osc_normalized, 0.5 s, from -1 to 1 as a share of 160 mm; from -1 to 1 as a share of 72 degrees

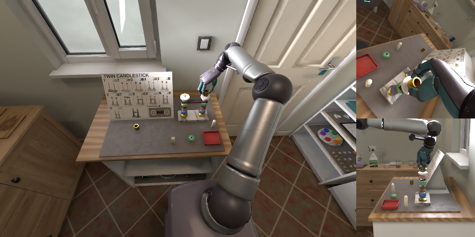R 607 -56 229, 0 0 -100, -34 94 0, 22, tips 16 27 124, 24 64 125, 6 66 125, -10 43 56, -22 42 51. Base. Head -4 52. Camera 19 147 753, 62 -4 -79, -7 -100 0

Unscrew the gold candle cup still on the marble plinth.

[0.001, 0.002, 0.003, -0.004, 0.003, -0.757, 0.32, 0.006, -0.071, 0.011, 0.002, 0.058, 0.008, 0.000, 0.051, 0.008, 0.000, 0.000, 0.000, 0.000, 0.000, 0.000, 0.000, 0.000, 0.000, 0.000, 0.000]
